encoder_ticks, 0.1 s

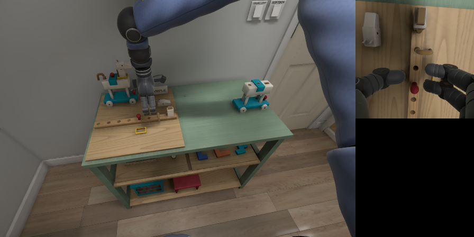R joints 116 8 -114 105 -65 20 -2, 674 116 95, -1 -1 -100, -99 -15 1, 30, tips 0 -27 159, 15 26 160, -15 26 160. Torso joints 534. Camera 137 -4 590, 68 -1 -73, -2 -100 0
3367,2134,753,3238,1312,2277,2021,30,0,-27,159,15,26,160,-15,26,160,534

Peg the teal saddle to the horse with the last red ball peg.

3352,2091,770,3212,1309,2273,2044,30,0,-27,158,15,26,160,-15,26,160,534
